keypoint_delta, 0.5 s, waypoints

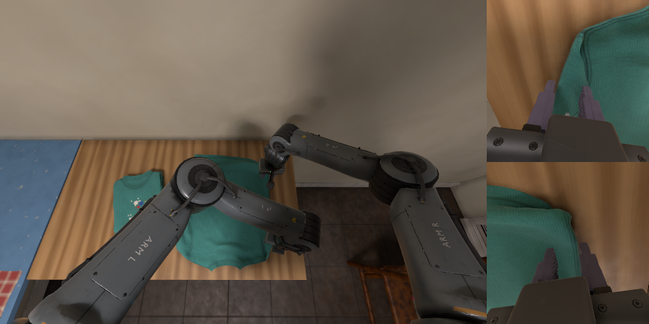R 104 775 284, -5 100 0, 100 5 0, 32. L 111 774 23, -12 99 0, -96 -12 26, 34. Base. Head 0 66. Camera 816, 0 91 41, 100 0 0

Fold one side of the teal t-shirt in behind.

R501527499500500499500500499 L499528501501499499501499499 B500500500
